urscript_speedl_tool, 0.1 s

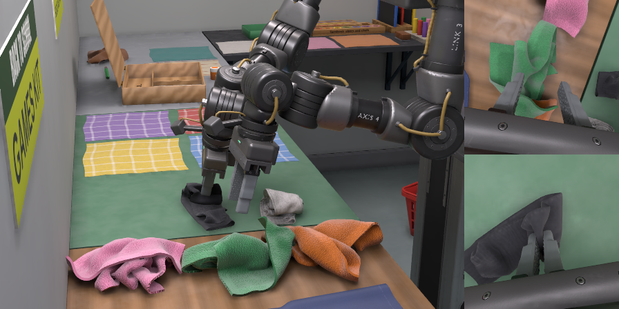R -63 591 1417, -21 93 29, -1 -30 95, 8. L 5 510 1163, -24 97 -6, -24 0 97, 48. Base. Camera 1437, 0 34 94, 100 1 0

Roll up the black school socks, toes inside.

speedl(in_tool([-0.004, -0.024, 0.002, 0.08, 0.02, -0.04]), a=5) # right
rq_move(237) # right
speedl(in_tool([0.000, 0.000, 0.000, 0.00, 0.00, 0.00]), a=5) # left
rq_move(143) # left
set_base([0.000, 0.000, 0.00])
